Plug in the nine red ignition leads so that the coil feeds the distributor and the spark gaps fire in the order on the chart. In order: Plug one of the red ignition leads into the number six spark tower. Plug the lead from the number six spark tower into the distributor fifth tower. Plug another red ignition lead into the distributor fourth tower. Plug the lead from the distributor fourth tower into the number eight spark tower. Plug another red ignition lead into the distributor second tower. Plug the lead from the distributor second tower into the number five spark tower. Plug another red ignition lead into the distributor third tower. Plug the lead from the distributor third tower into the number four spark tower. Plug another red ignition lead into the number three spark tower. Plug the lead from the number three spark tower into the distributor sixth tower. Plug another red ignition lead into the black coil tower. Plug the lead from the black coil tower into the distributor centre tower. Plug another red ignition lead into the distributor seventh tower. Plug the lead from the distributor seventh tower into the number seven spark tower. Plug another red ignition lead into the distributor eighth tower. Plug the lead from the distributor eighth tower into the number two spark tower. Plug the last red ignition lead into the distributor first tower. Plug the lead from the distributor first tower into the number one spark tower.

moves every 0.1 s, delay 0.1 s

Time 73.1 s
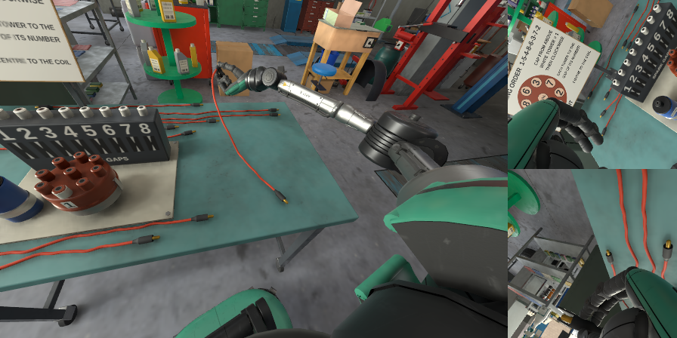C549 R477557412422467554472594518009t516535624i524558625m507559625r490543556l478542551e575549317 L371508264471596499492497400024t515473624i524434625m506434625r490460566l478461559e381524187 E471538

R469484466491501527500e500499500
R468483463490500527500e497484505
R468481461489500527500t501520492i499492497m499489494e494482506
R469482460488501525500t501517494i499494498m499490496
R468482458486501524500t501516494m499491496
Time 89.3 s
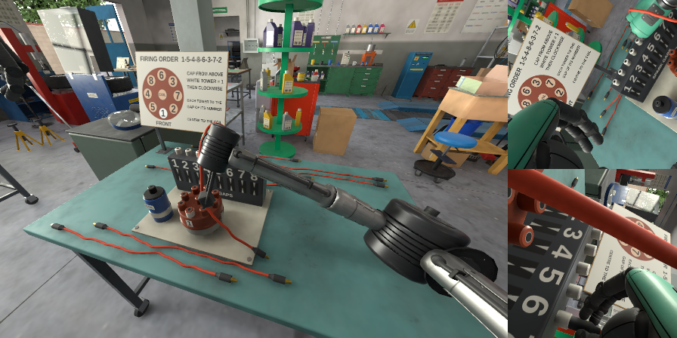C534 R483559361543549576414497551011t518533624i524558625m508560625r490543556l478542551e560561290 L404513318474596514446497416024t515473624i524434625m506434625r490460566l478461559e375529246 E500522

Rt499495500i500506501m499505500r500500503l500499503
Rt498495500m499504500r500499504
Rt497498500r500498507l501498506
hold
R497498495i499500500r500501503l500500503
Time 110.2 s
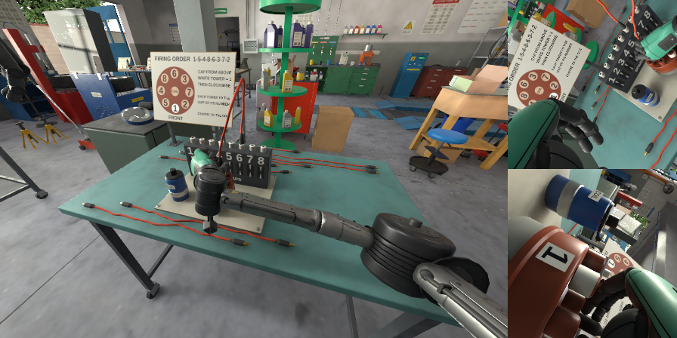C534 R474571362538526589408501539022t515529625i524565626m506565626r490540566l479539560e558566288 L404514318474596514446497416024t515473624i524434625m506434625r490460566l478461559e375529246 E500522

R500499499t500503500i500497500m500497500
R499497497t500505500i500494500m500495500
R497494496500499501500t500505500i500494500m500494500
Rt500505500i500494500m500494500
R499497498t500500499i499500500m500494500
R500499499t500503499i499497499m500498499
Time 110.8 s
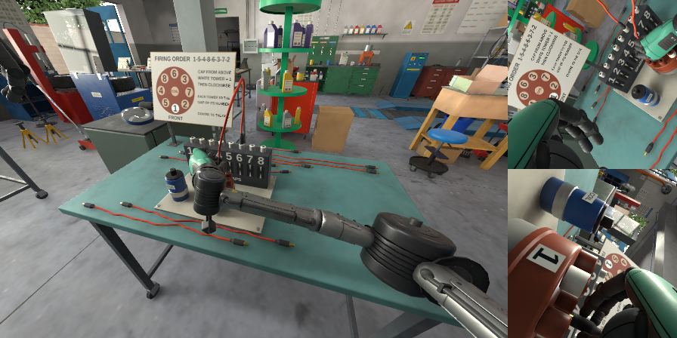C534 R473569361537527589408500539013t515532625i524560626m506559626r490540566l479539560e558566288 L404513318474596513446497416024t515473624i524434625m506434625r490460566l478461559e375529246 E500522

Rt501515495i498491497m500494496r500500499l500500499
Rt502527490i498485495m499489493r500500497l500500497
Rt504534484i497482492m499484491
R500501499500500501500r500500497l501500497
R501503499499500502500r500500497l501501497
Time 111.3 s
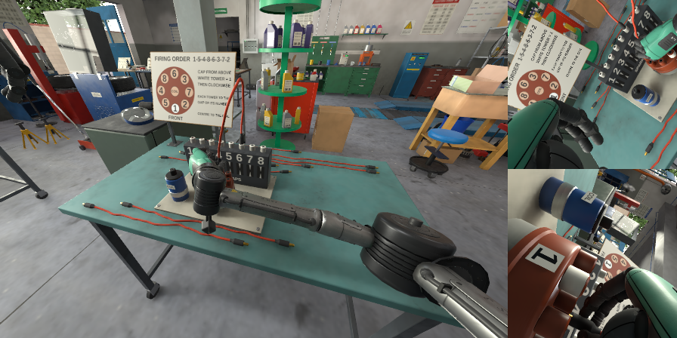C534 R473569361537527589408500539009t516534624i524559626m506558625r490540564l479539557e558566288 L404513318474596514446497416024t515473624i524434625m506434625r490460566l478461559e375529246 E500522

R501505499498500504500t503532485
R501508499498500505500r500500497l500500498
R502510500497500505500r500500497l500500498
R502513500496500505500
R502515500496500505500
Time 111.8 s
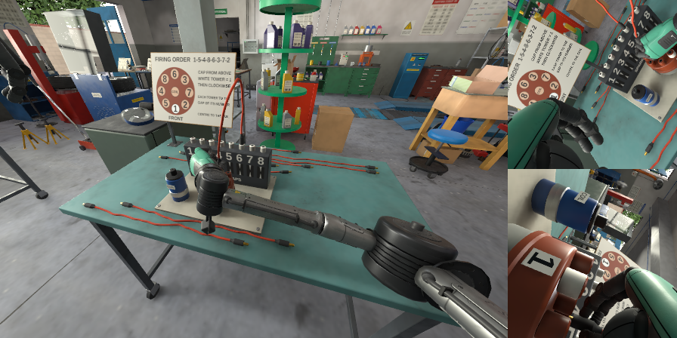C534 R473570362535530589408493538008t513535624i524558625m507559625r491540559l479540554e559568288 L404514318474596514446497416024t515473624i524434625m506434625r490460566l478461559e375530246 E500522

R503516500496501504500r499501498l500501498
hold
hold
Rr500502499l500501499
hold
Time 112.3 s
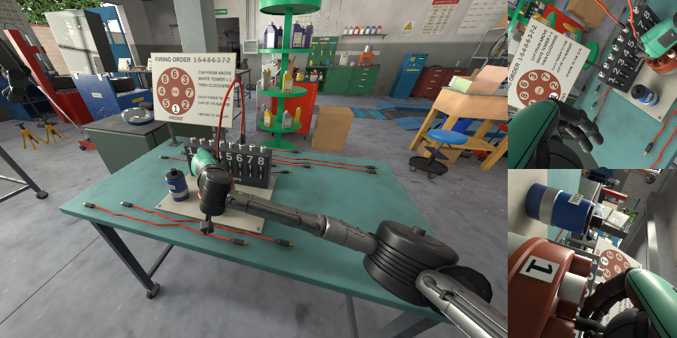C534 R473571362533534588409488539008t509537623i524558625m507560626r490541557l479541551e560570287 L404514318474596514446497416024t515473624i524434625m506434625r490460566l478461559e375530246 E500522

hold
R504509500500500505500
R505507499502501511500
R506510499502501510500
R504514499501501505500
R503515500498500501500
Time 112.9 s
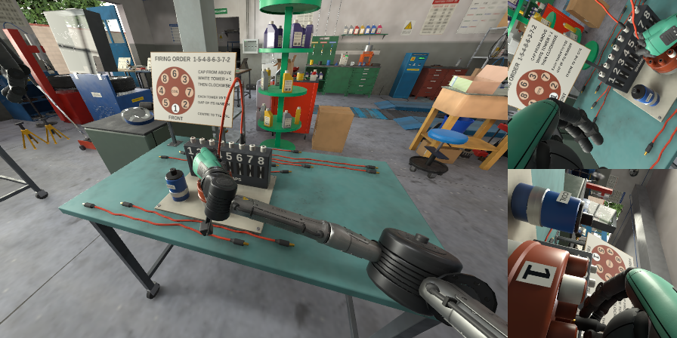C534 R474571361529535589411476538007t509538623i524558625m507561626r490542556l478542551e562573285 L404514318474596514446497416024t515473624i524434625m506434625r490460566l478461559e375529246 E500522

R503516501494500498500
hold
hold
hold
hold
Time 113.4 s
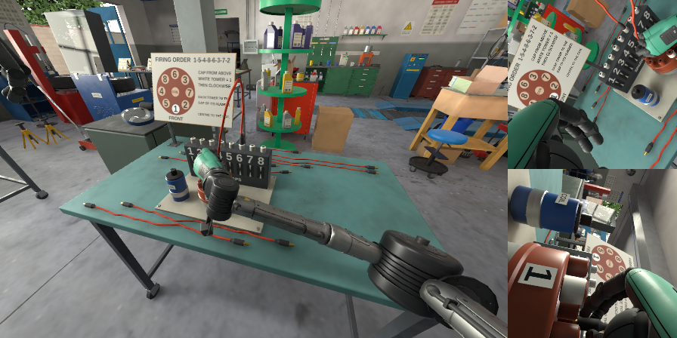C534 R474572362528536589411475538006t507539622i524559625m507562626r490542556l478542551e562573285 L404514318474596514446497416024t515473624i524434625m506434625r490460566l478461559e375530246 E500522

hold
R502513501495500495500
R501510502493500491500e498489506
R501508503492500489500
R501508502493500489500
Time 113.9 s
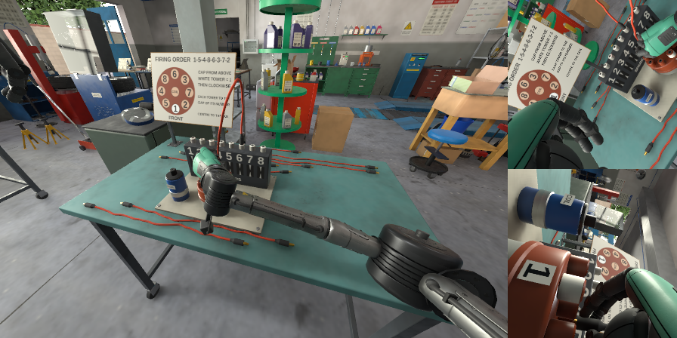C534 R473571362530538587409483538007t507538622i524559625m507561626r490542556l478542551e561571286 L404513318474596514446497416024t515473624i524434625m506434625r490460566l478461559e375530246 E500522

R501511502494500490500
R501515502496500491500
R501516500501500493500
R501516499506500495500
R502516499504501501500
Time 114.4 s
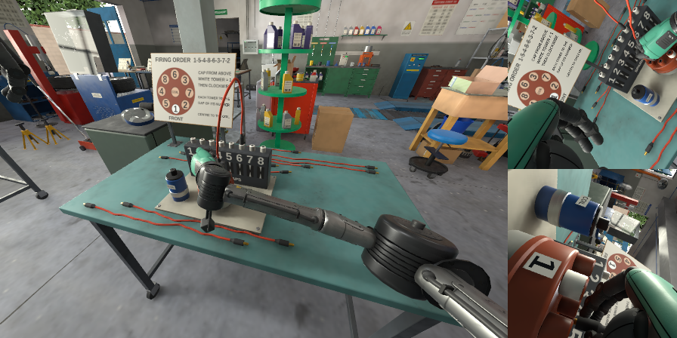C534 R473572362534535587408495538007t508537623i524559625m507560626r490542556l478542551e559567288 L404513318474596514446497416024t515473624i524434625m506434625r490460566l478461559e375530247 E500522

R503514500499501506500
R503514500496501505500
R503514501
hold
R502514501498500498500
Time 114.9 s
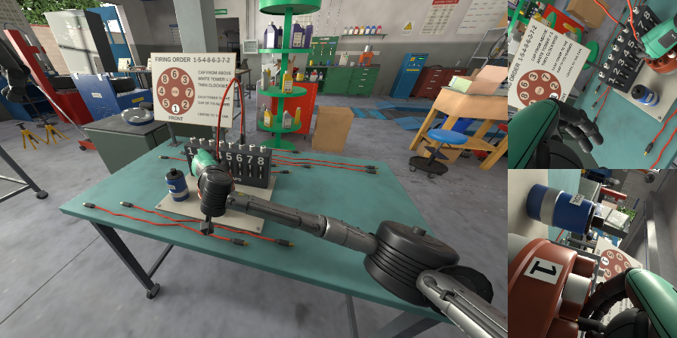C534 R473572362532535588409487539007t507537622i524558625m507560626r490542556l478542551e560570287 L404513318474596514446497416024t515473624i524434625m506434625r490460566l478461559e375530246 E500522

hold
R500501502500500500500
hold
hold
hold
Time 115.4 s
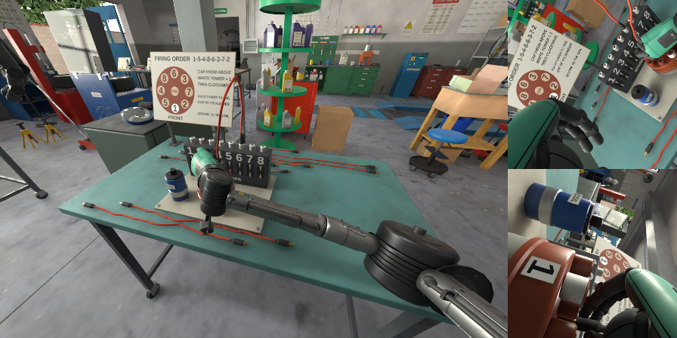C534 R473571362532534588409486538007t508537623i524558625m507560626r490542556l478542551e560569287 L404513318474596514446497416024t515473624i524434625m506434625r490460566l478461559e375529246 E500522

R500500500500500500500
hold
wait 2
Rt508529487i496484494m498483491
Rt504514495i498492497m499492496
Rt500499500i501500500m499500500
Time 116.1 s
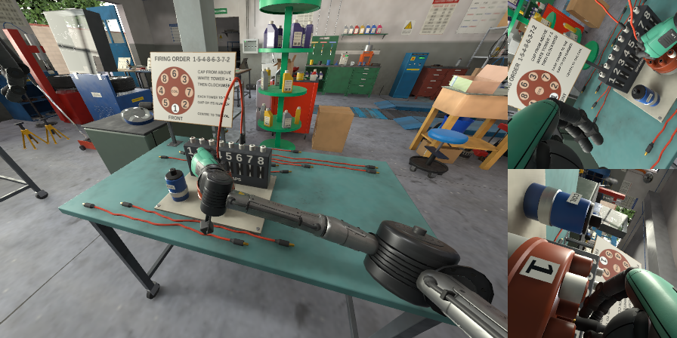C534 R473571362532535588409486538007t509537623i525558625m508560626r490542556l478542551e560569287 L404513318474596514446497416024t515473624i524434625m506434625r490460566l478461559e375529246 E500522

Ri500501500m499501500
Rt500499500i500502500m500502500
Rt501499500i500503500m500502500
R500500500t501498500i500504500m500503500
Rt504495500i500505500m500504499r500498503l500499501
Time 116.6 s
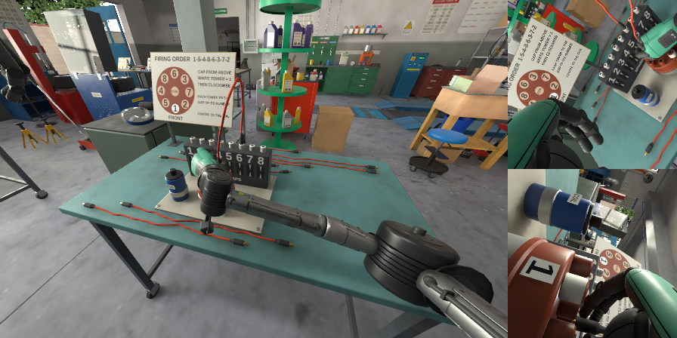C534 R473571362532534588409486538013t508533623i525560625m508562626r490542556l478542551e560569287 L404513318474596514446497416024t515473624i524434625m506434625r490460566l478461559e375529246 E500522

Rt505495501i499503500m499502499r500498506l500498505
Rt505497501r500498506l500499504
Rr500500503l500500505
R501503499499500496500r500500502l501499504
R502509499499500491500r500500502l501499504
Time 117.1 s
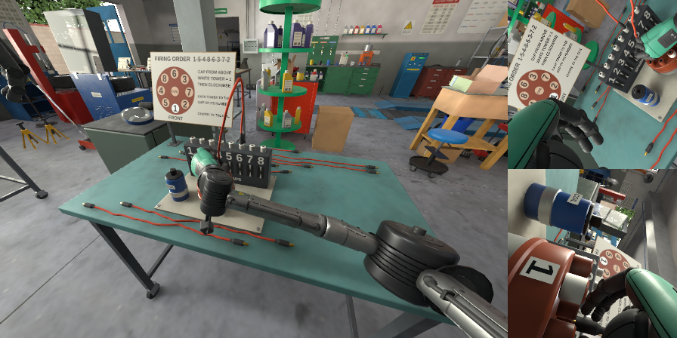C534 R473571362532534588409486538022t514528624i524564625m507565625r490540562l478540555e560569287 L404513318474596514446497416024t515473624i524434625m506434625r490460566l478461559e375529246 E500522

R501508499501500489500
R500502499502500489500r500500502
R500500500501500491500r500500502
Rt501500500
R500501500
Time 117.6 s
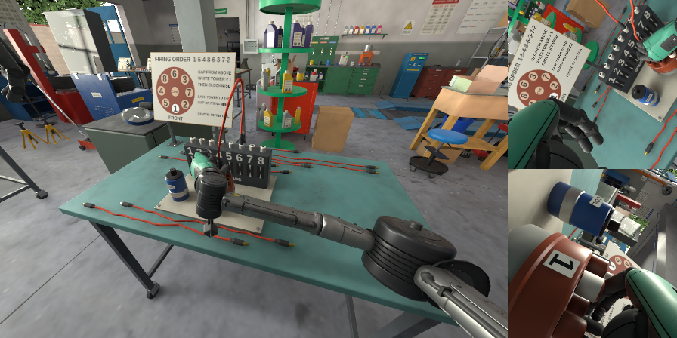C534 R473573361537527589408502538021t514529624i523564625m507565625r490540565l479539559e559567288 L404513318474596514446497416024t515473624i524434625m506434625r490460566l478461559e375529246 E500522

Ri500501501
Rm500499500
R500497500501501501500t500505500i500496500m500495500
R499491500502501501500i501494500m500495500
R498490500502500501500i500494500m500494500
R499493499501500501500t500504500i500499500m500494500
